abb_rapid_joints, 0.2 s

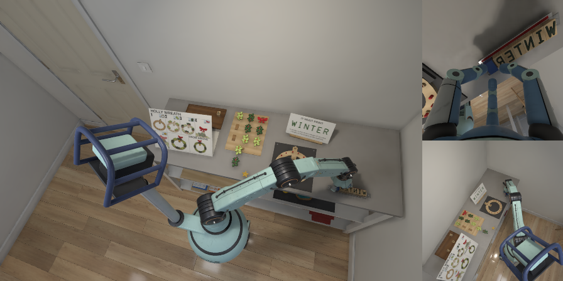R joints 60 57 65 -1 48 95, 313 -598 909, 0 -15 -99, -90 -43 7, 26, tips 0 -20 147, 19 12 147, -18 10 147. Torso joints 316. Base. Camera -192 -245 2266, 42 27 -87, 26 -95 -17
MoveAbsJ [60.2,57.1,65.4,-0.5,48.1,94.7], vmax, fine, tool0;
g_MoveTo 26.1;
Set_thumb [0.0,-19.7,146.6];
Set_index [19.4,11.5,146.7];
Set_middle [-18.3,10.3,146.8];
Set_torso [316.4];
Set_base [0.0,0.0,0.0];

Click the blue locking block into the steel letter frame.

MoveAbsJ [61.1,59.9,59.5,3.1,55.2,91.1], vmax, fine, tool0;
g_MoveTo 16.8;
Set_thumb [0.0,-14.7,146.6];
Set_index [15.8,8.9,146.7];
Set_middle [-13.2,7.3,146.8];
Set_base [0.0,0.2,0.0];
